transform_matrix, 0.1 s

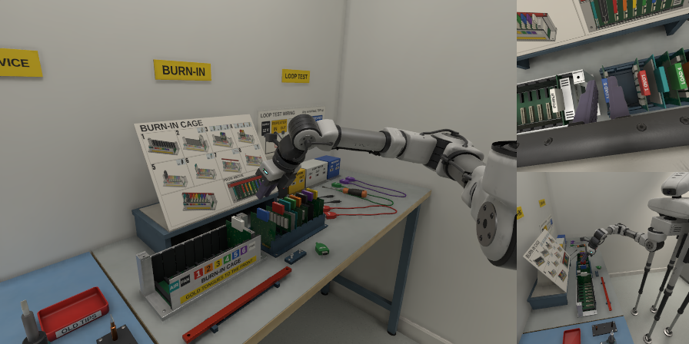R 768 -47 1028, 57 -1 -82, -2 -100 0, 15. Base. Camera 272 482 1311, 67 -68 -29, -71 -70 1
matrix: 0.825 -0.017 0.566 0.768 -0.016 -1.000 -0.008 -0.047 0.566 -0.002 -0.825 1.028; gripper: 0.015
base: 0.000 0.000 0.000

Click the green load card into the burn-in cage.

matrix: 0.824 -0.018 0.566 0.767 -0.015 -1.000 -0.010 -0.106 0.566 0.000 -0.824 1.023
